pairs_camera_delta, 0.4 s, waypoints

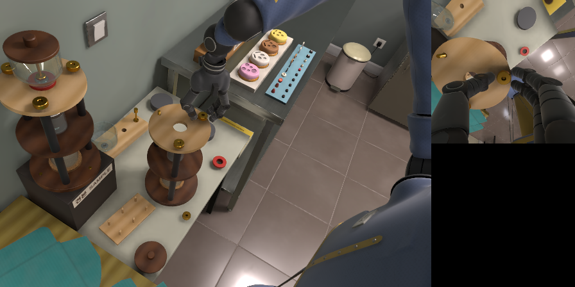R -39 -91 997, -18 61 77, 94 -12 32, 33, tips 0 -28 177, 15 27 178, -15 28 179. Camera 1816, 18 -61 -77

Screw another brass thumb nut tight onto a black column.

position x=+2 y=+1 z=-1 rotation rx=+8.3 ry=-27.7 rz=-34.6 grip=-1 thumb thumb_x=+0 thumb_y=+1 thumb_z=+0 index index_x=+0 index_y=+0 index_z=+0 middle middle_x=+0 middle_y=-1 middle_z=+0
